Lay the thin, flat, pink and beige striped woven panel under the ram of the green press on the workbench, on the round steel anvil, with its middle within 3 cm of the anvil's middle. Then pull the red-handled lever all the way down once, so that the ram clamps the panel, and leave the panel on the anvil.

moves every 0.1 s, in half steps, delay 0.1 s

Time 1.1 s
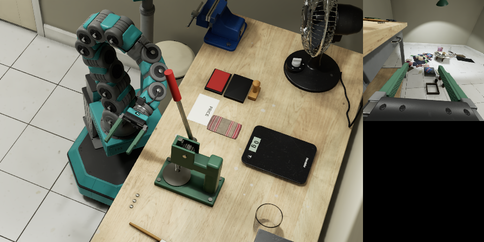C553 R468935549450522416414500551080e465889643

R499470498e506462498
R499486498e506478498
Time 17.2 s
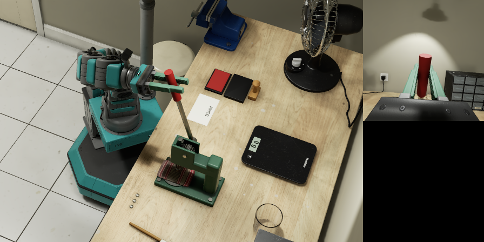C553 R521814516590474464463500407023e452871587

R491502504
R482504508499500498500
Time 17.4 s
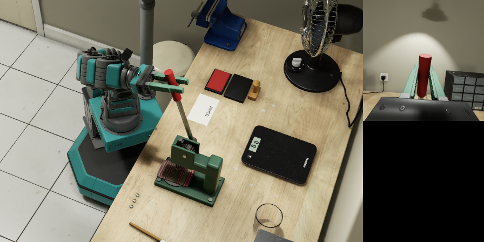C553 R520814516590474464463500407023e452871587

R466512512
R450524520
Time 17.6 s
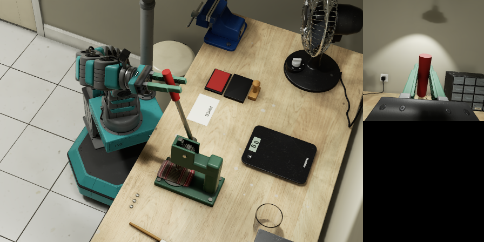C553 R518815517589472464463500407024e451871589

R433538527501500502500
R423550529e426514551
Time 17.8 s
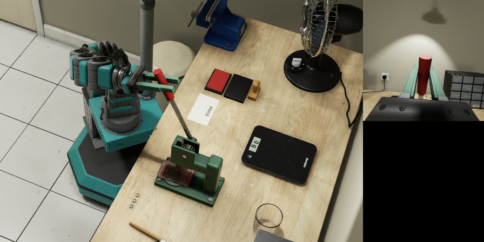C553 R512817519589472464462500407023e446871593

R423562529501500502500
R428570529501500502500
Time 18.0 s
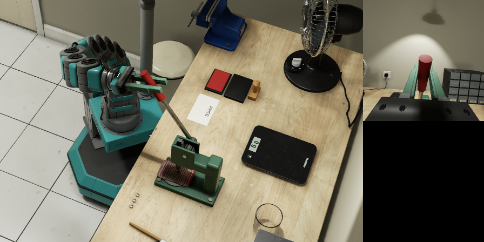C553 R504823523589471464463500407024e438872599

R435578526
R442584523502500504500
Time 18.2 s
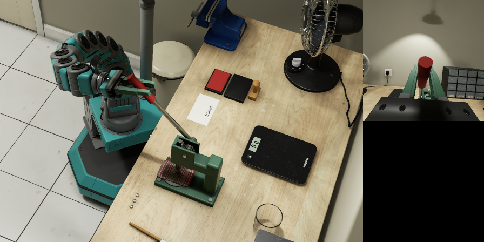C553 R496831526588469464462500407023e430876605

R450590520501500502500
R459590516
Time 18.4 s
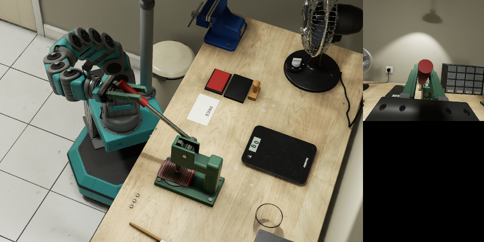C553 R490840528588468464462501408023e423880610

R472582512e457542516
R482568508500500504500e467538510
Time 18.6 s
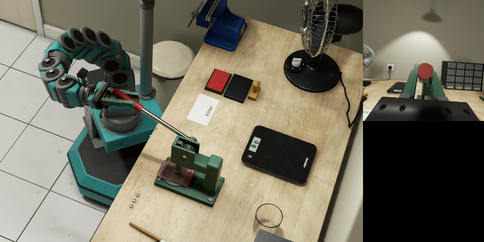C553 R486850530587468464462501408023e417886613

R490552507
R495536504
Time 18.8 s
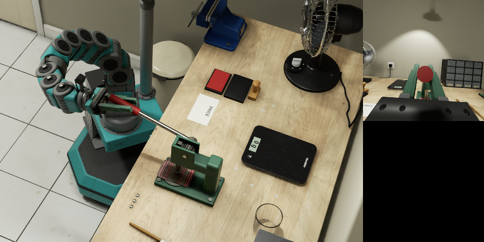C553 R484856530587467464462500407023e412891614

R499524503
R499522503
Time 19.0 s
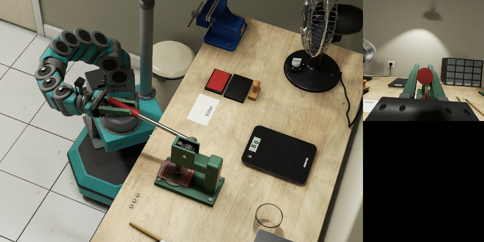C553 R484859531587467464462500407024e411893614

R499520503
R501518502
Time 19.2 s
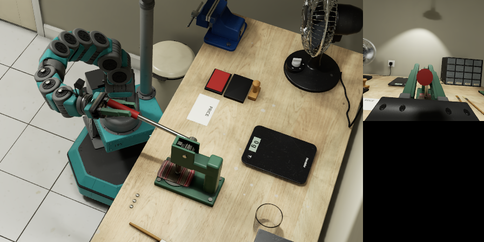C553 R483861531587467464462500407024e410895614

R501518502
hold
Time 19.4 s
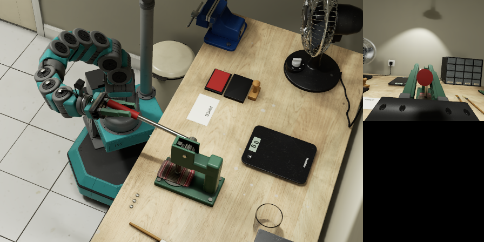C553 R483861531588467464462500407024e410895614

R501516502
hold
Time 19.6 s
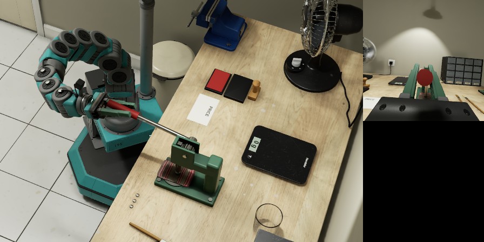C553 R483861531588468464462500407024e410894614

hold
R503506501
R504492500
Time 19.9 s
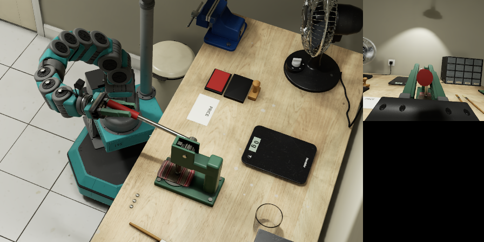C553 R483861531588468464462500407024e410894614

R508470499
R515444495
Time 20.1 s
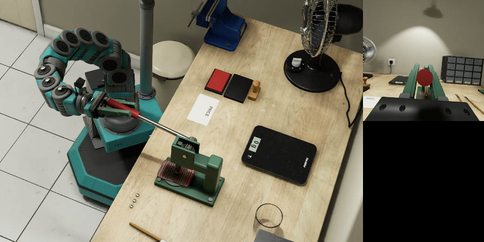C553 R484860531589470464463500407024e411893615

R524424490499500498500
R533414486
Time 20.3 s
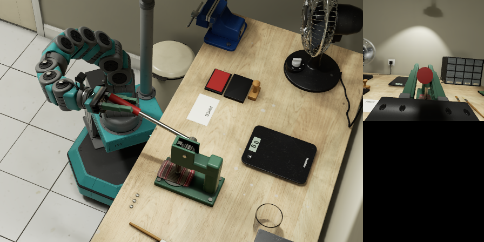C553 R485853530589472464462500407023e414888614

R545410483498500496500
R552412480
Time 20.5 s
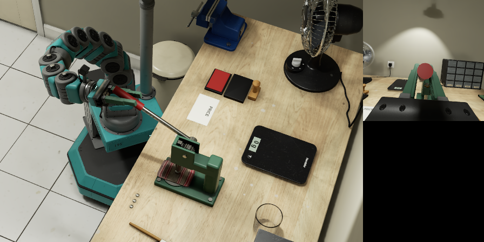C553 R489843529589474464462500407024e419882612

R561418476498500494500
R569424473500500496500
